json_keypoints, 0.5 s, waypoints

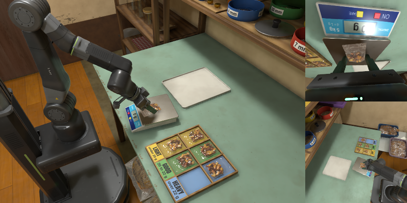R 432 -180 63, 55 1 -83, -1 100 0, 57. Base. Camera 161 -865 781, 28 68 -68, 90 -42 -5
{"arm": {"points": [365.4, -180.9, 162.6, 432.0, -218.9, 62.6, 431.4, -141.7, 62.7]}, "base": [0.0, 0.0, 0.000]}

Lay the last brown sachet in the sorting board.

{"arm": {"points": [365.4, -181.0, 162.9, 432.2, -225.5, 63.0, 431.4, -135.4, 63.0]}, "base": [0.0, 0.1, 0.000]}
